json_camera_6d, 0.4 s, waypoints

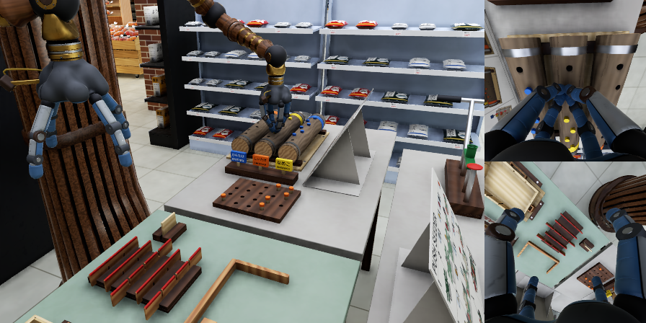R -320 -26 762, 2 91 41, 48 -37 79, 195, tips 0 -110 179, 109 0 179, 0 109 179, -109 0 179. L 134 -138 1515, 2 91 41, -95 15 -27, 1, tips 0 9 181, 11 -1 181, -1 -11 181, -12 0 180. Base. Camera 621, -2 -91 -41
{"right": {"position": [-0.320, -0.026, 0.762], "rotation": [-0.875, -0.182, 0.449, 0.484, -0.370, 0.793], "gripper": 0.195, "thumb": [0.000, -0.110, 0.179], "index": [0.109, 0.000, 0.179], "middle": [0.000, 0.109, 0.179], "ring": [-0.109, 0.000, 0.179]}, "left": {"position": [0.134, -0.138, 1.515], "rotation": [0.307, 0.386, -0.870, -0.951, 0.148, -0.270], "gripper": 0.001, "thumb": [0.000, 0.009, 0.181], "index": [0.011, -0.001, 0.181], "middle": [-0.001, -0.011, 0.181], "ring": [-0.012, 0.000, 0.180]}, "base": [0.000, 0.000, 0.000]}

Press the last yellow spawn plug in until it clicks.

{"right": {"position": [-0.318, -0.027, 0.763], "rotation": [-0.875, -0.183, 0.449, 0.484, -0.370, 0.793], "gripper": 0.195, "thumb": [0.000, -0.110, 0.179], "index": [0.109, 0.000, 0.179], "middle": [0.000, 0.109, 0.179], "ring": [-0.109, 0.000, 0.179]}, "left": {"position": [0.134, -0.153, 1.498], "rotation": [0.307, 0.387, -0.869, -0.951, 0.146, -0.271], "gripper": 0.000, "thumb": [0.000, 0.012, 0.178], "index": [0.010, 0.000, 0.177], "middle": [0.000, -0.010, 0.177], "ring": [-0.011, 0.000, 0.176]}, "base": [0.000, 0.000, 0.000]}
